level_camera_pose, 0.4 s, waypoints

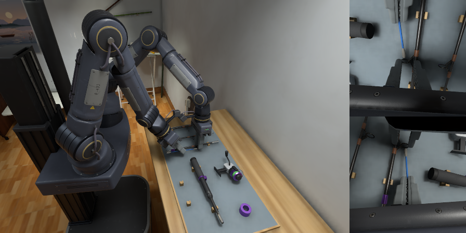R 39 594 579, 59 81 1, 46 -33 -82, 1. L 115 599 621, -1 99 -16, -27 16 95, 20. Base. Camera 636, 1 59 81, 100 -1 0
R510648395559581501546467418001 L529650405499599484473516595020 B500500500

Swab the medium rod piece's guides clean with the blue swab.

R507637392559580489529467410000 L527642406496597476459520589046
